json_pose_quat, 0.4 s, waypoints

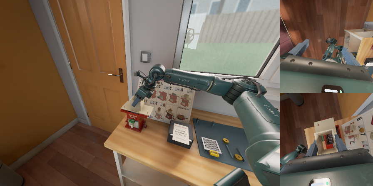R 531 -174 205, 35 36 -87, 72 -70 0, 51. L 268 469 427, 0 0 -100, 50 -87 0, 110. Base. Head -21 29. Camera 114 -33 499, 82 -32 -48, -36 -93 0
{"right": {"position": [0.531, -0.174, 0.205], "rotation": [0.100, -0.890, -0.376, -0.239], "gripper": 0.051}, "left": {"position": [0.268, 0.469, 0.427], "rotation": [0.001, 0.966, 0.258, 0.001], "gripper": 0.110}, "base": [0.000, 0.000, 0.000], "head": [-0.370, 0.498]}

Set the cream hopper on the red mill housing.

{"right": {"position": [0.551, -0.174, 0.196], "rotation": [0.103, -0.889, -0.375, -0.242], "gripper": 0.046}, "left": {"position": [0.268, 0.469, 0.426]}}
